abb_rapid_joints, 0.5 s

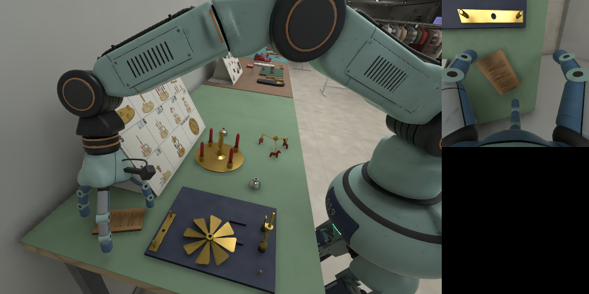R joints -4 53 57 16 65 -47, 628 110 49, -6 25 -97, 72 68 13, 136, tips 0 -76 147, 66 38 147, -66 38 147. Torso joints 282. Base. Camera 440 390 423, -5 -84 -55, -100 1 8
MoveAbsJ [-4.1,53.0,57.3,15.6,65.4,-47.4], vmax, fine, tool0;
g_MoveTo 136.5;
Set_thumb [0.0,-76.5,146.6];
Set_index [65.7,37.9,146.7];
Set_middle [-66.1,38.1,146.5];
Set_torso [281.9];
Set_base [0.0,0.0,0.0];

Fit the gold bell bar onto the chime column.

MoveAbsJ [-5.0,48.9,64.2,13.0,62.0,-33.9], vmax, fine, tool0;
g_MoveTo 112.0;
Set_thumb [0.0,-64.3,146.7];
Set_index [54.7,31.3,146.8];
Set_middle [-54.6,31.2,146.7];
Set_base [-0.1,-0.1,0.0];
